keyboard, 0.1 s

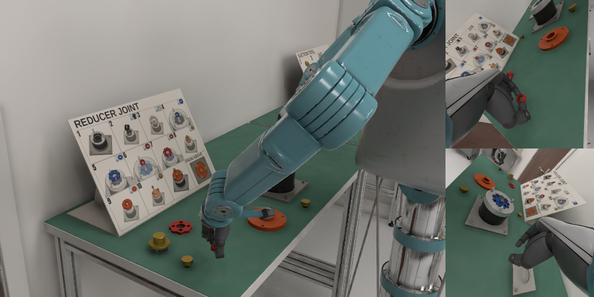R 228 484 1375, 0 100 0, -88 0 -47, 10, tips 16 29 124, 15 65 126, 7 43 74. L -5 552 829, -1 100 3, 31 3 -95, 8, tips 18 -30 106, 18 -62 108, 6 -44 66. Base. Camera 589, 1 36 93, 100 -3 0

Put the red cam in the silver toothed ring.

L> d3 r2 w7 x4
